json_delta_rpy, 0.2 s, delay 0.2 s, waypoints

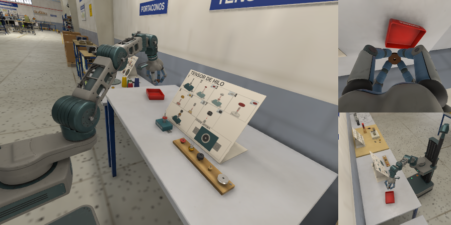R 755 258 142, 41 14 -90, 71 58 41, 27, tips 0 -24 156, 24 0 157, 0 23 156, -23 0 156. Base. Camera 141 -557 415, 61 66 -44, 77 -63 12

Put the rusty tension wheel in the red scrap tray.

{"arm": {"position": {"x": 35.5, "y": 62.6, "z": -41.5}, "rotation": {"roll": 4.3, "pitch": -4.5, "yaw": 0.6}, "grip": 0.09, "thumb": {"thumb_x": 0.0, "thumb_y": 8.8, "thumb_z": -3.8}, "index": {"index_x": -15.0, "index_y": 0.0, "index_z": -7.0}, "middle": {"middle_x": 0.0, "middle_y": -15.0, "middle_z": -7.0}, "ring": {"ring_x": 13.0, "ring_y": 0.0, "ring_z": -6.0}}}
